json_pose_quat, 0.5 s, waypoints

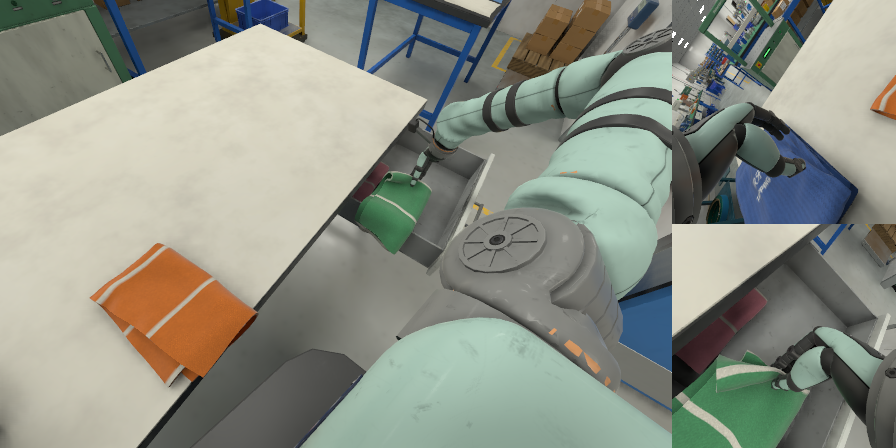R 333 -598 781, -2 48 -88, 23 -85 -47, 4, tips 5 25 105, 18 39 105, 1 43 108. L 430 239 1003, 0 0 -100, -100 0 0, 40, tips 13 -13 104, 18 -65 105, 3 -66 105. Base. Head -43 49. Camera 141 -54 1306, 34 -45 -83, -67 -73 12
{"right": {"position": [0.333, -0.598, 0.781], "rotation": [0.248, -0.962, -0.115, -0.019], "gripper": 0.004, "thumb": [0.005, 0.025, 0.105], "index": [0.018, 0.039, 0.105], "middle": [0.001, 0.043, 0.108]}, "left": {"position": [0.430, 0.239, 1.003], "rotation": [0.001, 0.706, -0.708, 0.001], "gripper": 0.040, "thumb": [0.013, -0.013, 0.104], "index": [0.018, -0.065, 0.105], "middle": [0.003, -0.066, 0.105]}, "base": [0.000, 0.000, 0.000], "head": [-0.751, 0.851]}

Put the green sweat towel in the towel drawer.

{"right": {"position": [0.359, -0.694, 0.702], "rotation": [0.191, -0.974, -0.114, -0.041], "gripper": 0.000, "thumb": [0.015, 0.054, 0.095], "index": [0.016, 0.027, 0.099], "middle": [0.004, 0.031, 0.102]}, "left": {"position": [0.430, 0.238, 1.003], "thumb": [0.013, -0.013, 0.105], "index": [0.018, -0.066, 0.106]}, "head": [-0.749, 0.851]}
